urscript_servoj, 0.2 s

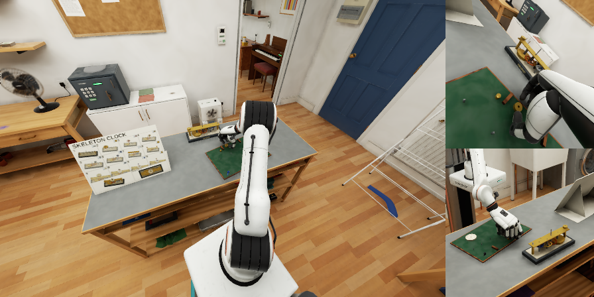R joints 38 44 89 44 42 -106, 662 -315 20, 0 0 -100, 97 26 0, 19, tips 24 38 154, 24 96 157, 9 62 105, -14 57 94, -30 55 84. Torso joints 535. Camera 11 113 783, 60 -36 -72, -52 -86 0
servoj([0.6586, 0.7702, 1.5466, 0.7724, 0.7261, -1.8560])
rq_move(219)
set_thumb([0.024, 0.038, 0.154])
set_index([0.024, 0.096, 0.157])
set_middle([0.009, 0.062, 0.105])
set_ring([-0.014, 0.057, 0.094])
set_little([-0.030, 0.055, 0.084])
set_torso([0.535])

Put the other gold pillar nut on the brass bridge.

servoj([0.6587, 0.7793, 1.5459, 0.7844, 0.7202, -1.8667])
set_middle([0.008, 0.062, 0.104])
set_ring([-0.014, 0.058, 0.094])
